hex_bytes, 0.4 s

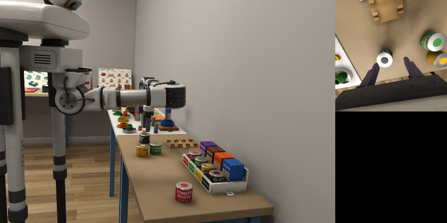R -87 363 1366, 0 100 0, 27 0 -96, 68. Base. Camera 452, 1 20 98, 100 -6 0

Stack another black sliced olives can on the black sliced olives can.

7A775180580080080061B800800800
